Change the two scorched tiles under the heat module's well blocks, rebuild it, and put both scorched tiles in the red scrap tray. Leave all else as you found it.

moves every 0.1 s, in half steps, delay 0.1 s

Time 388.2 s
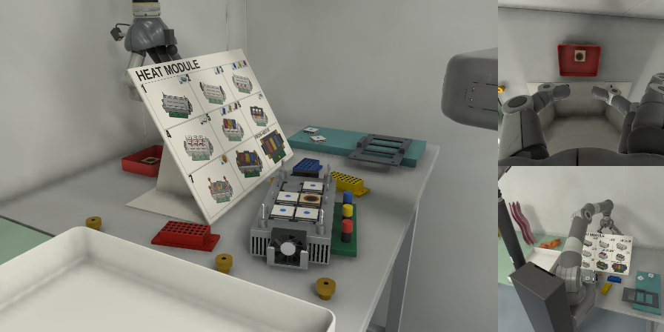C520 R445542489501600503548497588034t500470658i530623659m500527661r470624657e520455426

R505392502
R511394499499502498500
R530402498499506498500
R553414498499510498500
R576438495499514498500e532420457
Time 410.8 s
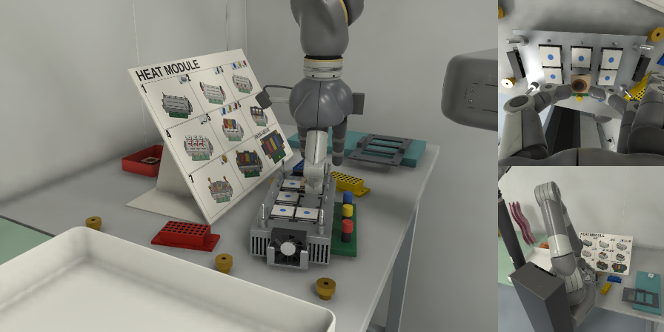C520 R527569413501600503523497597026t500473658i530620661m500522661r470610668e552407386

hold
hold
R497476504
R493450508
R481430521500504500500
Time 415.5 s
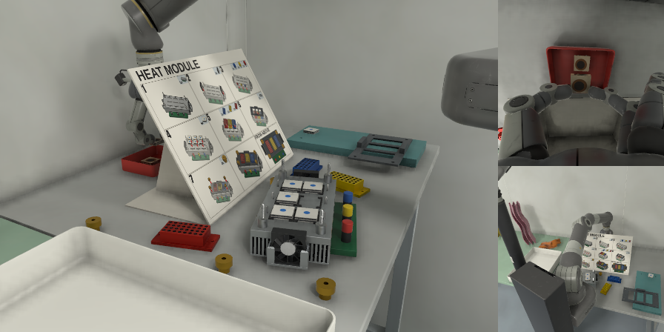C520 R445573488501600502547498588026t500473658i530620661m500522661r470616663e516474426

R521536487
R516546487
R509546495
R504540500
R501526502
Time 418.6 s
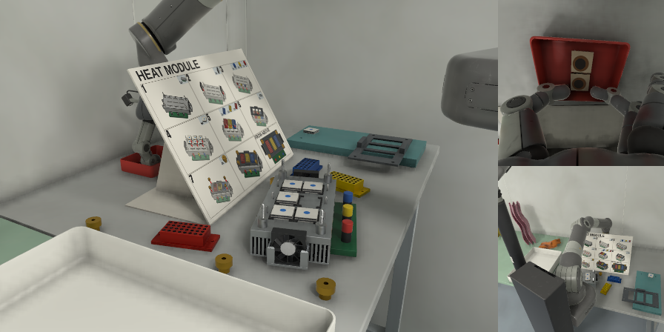C520 R448584486501600502547498588037t500468658i530620661m500528662r470616663e515475424

R496458504t500503500i500502498m500499499r500504497
R485452510t500504500i500503497m500498499r500506496
R478458513i500504497r500506496
R487476509t500503500m500498499r500505496
hold
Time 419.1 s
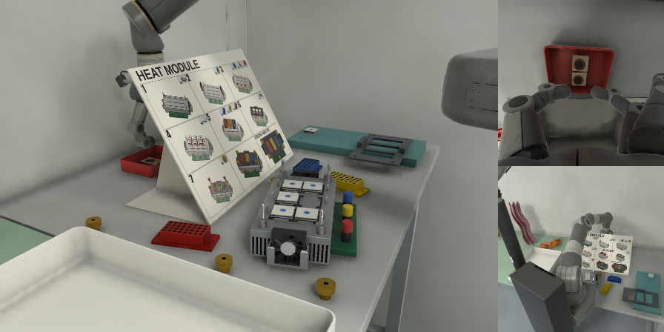C520 R444573488501600502547497588032t500471658i530624657m500526661r470623659e516474426

R499498498r500502498
hold
hold
Ri500500499
R500496500t500498500m500502500
R498476501i500501499
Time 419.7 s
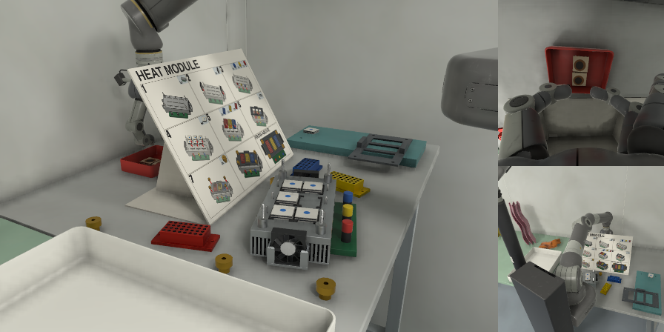C520 R444573488501600502547498588030t500472658i530623658m500526660r470624657e516474426

R498450501m500502500
R500422500
R502404499
R500394500
R500392500
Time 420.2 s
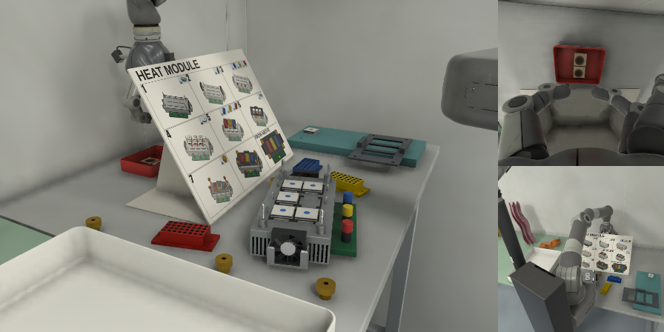C520 R444554488501600502547498588034t500470659i530625656m500528660r470624657e518462425

R501392502
R501394502
R503394501
R508396498
R529402495e516452483
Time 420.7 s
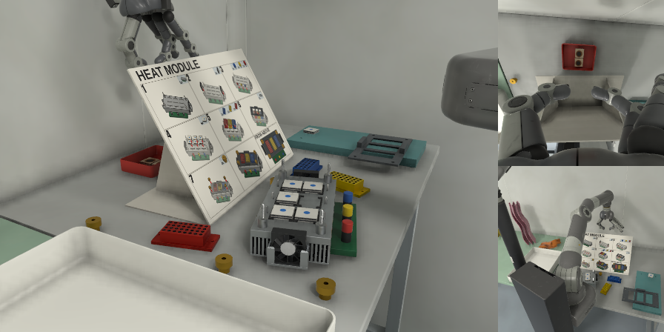C520 R444525489501600503547497588034t500470659i530625657m500528660r470624657e522451425

R550412493
R568436488
R580462486499502498500
R591484485
R600494485
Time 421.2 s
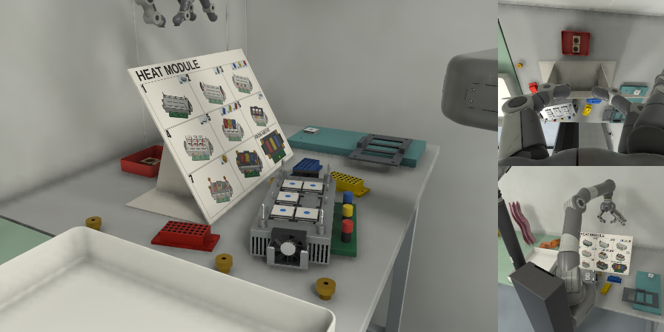C520 R461507486500600502548498588034t500470659i530625657m500528660r470624657e531429413

R606504489
R608512497499502498500
R602524511499504498500
R597534527501504497500
R587544544501504497500
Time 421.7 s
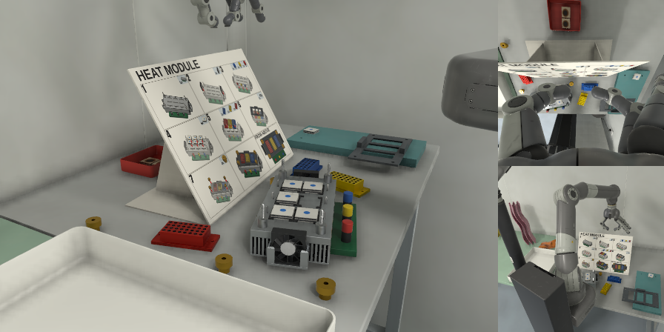C520 R489510486500600502550498587034t500470659i530625657m500528660r470624657e544414407

R576550553
R569554561499504498500e489516537
R564556564
R562558565502504499500
R565558566502506499500
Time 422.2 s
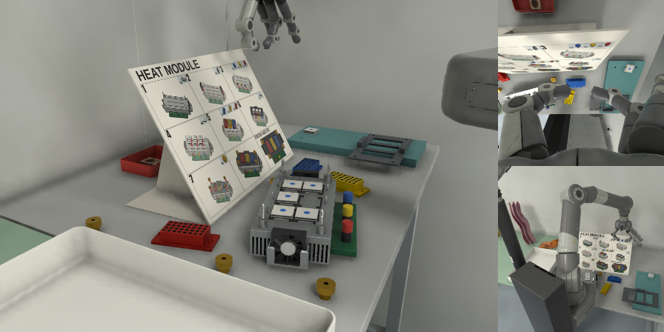C520 R509525502501600501552498585034t500470659i530625657m500528660r470624657e542418418

R565556566
R563556567501504502500
R562556565501504502500
R562556565503504501500
R560556566503504501500
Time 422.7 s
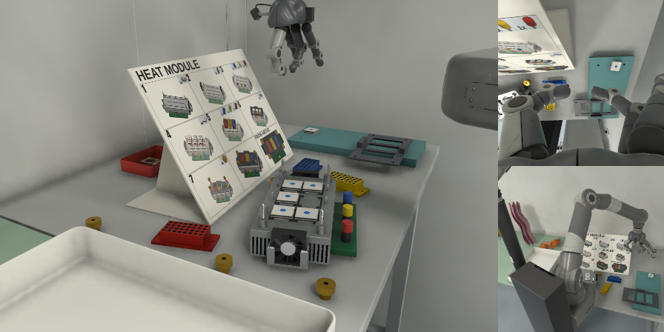C520 R526541520501600501556498583034t500470659i530625657m500528660r470624657e543427435

R562556565502504499500
R561558563502504499500
R557564561501504502500
R548572552501504502500
R535584538e503560546
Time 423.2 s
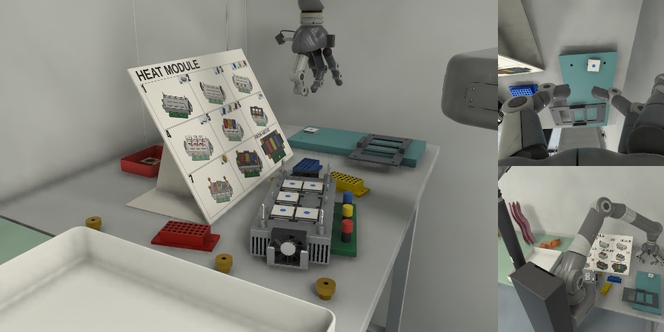C520 R542558538502600501559498581034t500470659i530625657m500528660r470624657e546440453

R521580523503502501500
R507566510
R501538502
R499516498
hold
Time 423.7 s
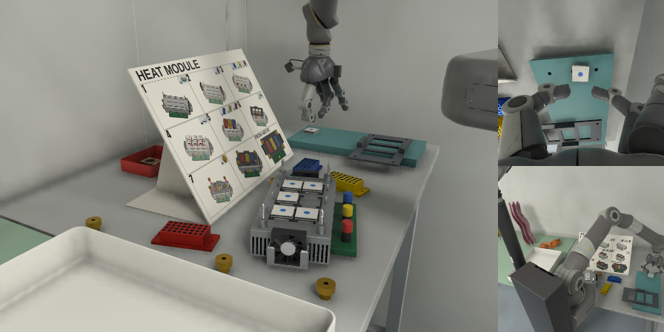C520 R546575542502600501559498580034t500470659i530625657m500528660r470624657e546450459

hold
R500498500
hold
hold
R500504500
R497520504
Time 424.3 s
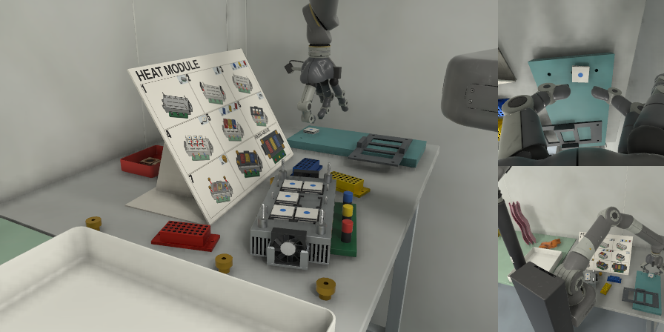C520 R546575542501600502559498580034t500470659i530625657m500528660r470624657e546450459

R496534504500498500500
R497536504
R498530501
R500516500
hold
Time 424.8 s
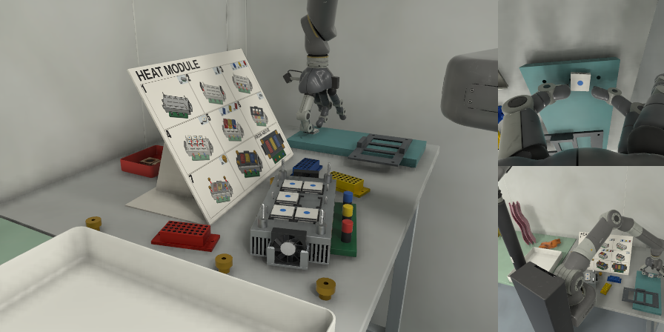C520 R546583543502600502559498581034t500470659i530625657m500528660r470624657e545456462

hold
hold
Rt500506500m500495500
hold
Rm500495500
Rt500504500m500495500
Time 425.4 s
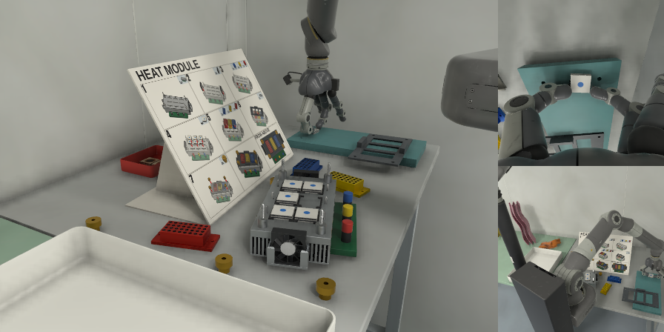C520 R546583543501600502559498581027t500474659i530625657m500524660r470624657e545455462

Rt500500498i500499501m500497498r500500501
Rt500501497i500495504m500495497r500495504
Ri500493506r500493506
Rt500504498i500493506m500493498r500494505
Ri500492506m500493498r500499501
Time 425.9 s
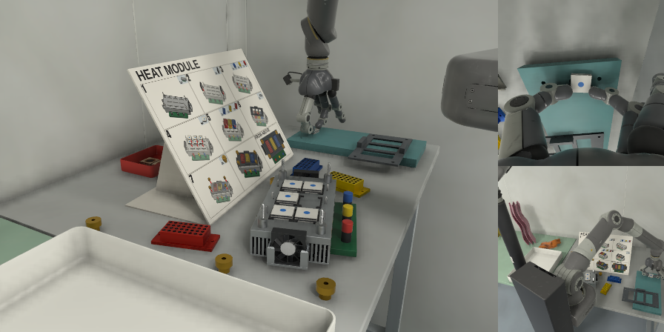C520 R546583543501600502559498581026t500473658i530620661m500523660r470616664e545455462

Rt500505498i500492506r500501500
Rt500506498i500492506m500492497r500499500
Ri500492505m500491496r500498501
Rt500507498i500493504m500490496r500494504
Rt500507497i500495503m500489495r500492505
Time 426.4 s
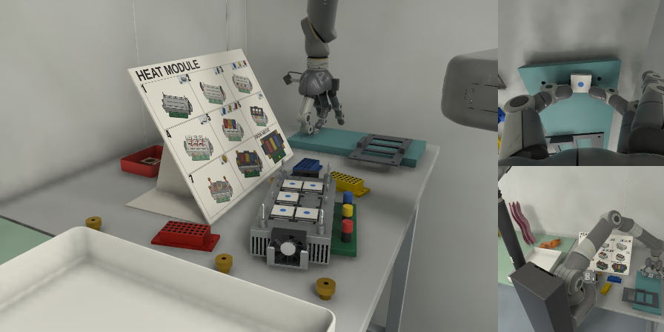C520 R546583543501600502559498581026t500474658i530608669m500523660r470613666e545455462

R500496500t500508497i500493504m500488495r500492505
R500492500t500508496i500492504r500492505
R500484500r500492504
R500474500i500495502r500493504
R500470500i500496502m500487494r500495503
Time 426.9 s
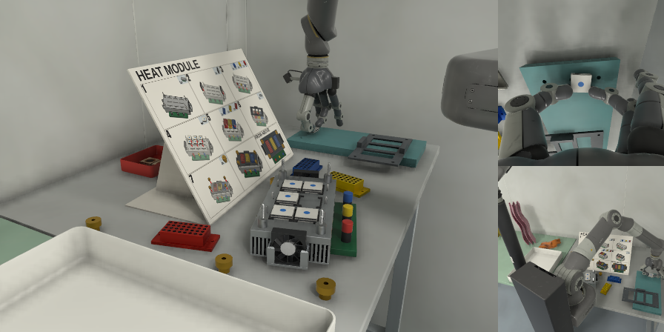C520 R546580543501600502559498581026t500474658i530598674m500523660r470601673e545453461

R500470500r500495502
R500478500
hold
R500498500
hold
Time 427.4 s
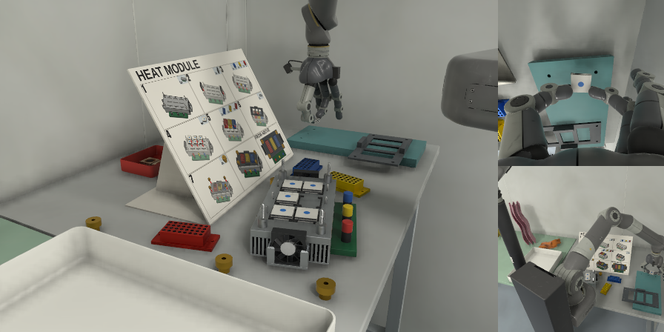C520 R546575543501600502559498581026t500474658i530595676m500523660r470595676e546450459

hold
Ri500508496r500508496
hold
Ri500508496r500508496
Ri500507496r500507496
Ri500507496r500507496
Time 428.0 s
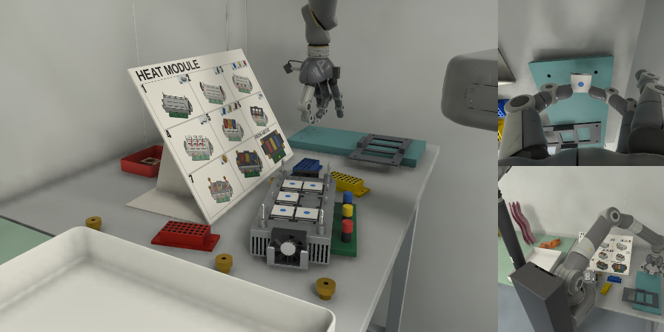C520 R546575543501600502559498581026t500474658i530604672m500523660r470604671e546450460

Ri500507495r500507495
Ri500507495r500507495
Ri500507495r500507495
hold
hold
